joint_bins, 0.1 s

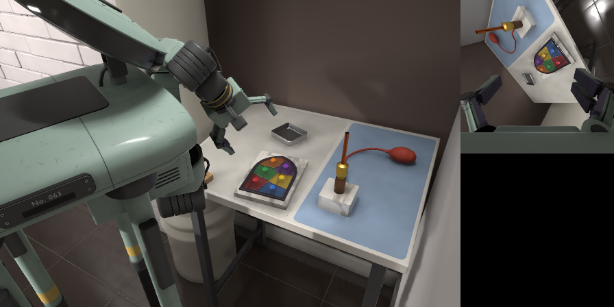R joints -69 119 13 138 47 112 12, 412 -42 266, 57 9 -82, -80 27 -53, 120. Torso joints 593. Base. Camera 11 -615 698, 42 70 -58, 83 -55 -7

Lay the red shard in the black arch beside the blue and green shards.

done
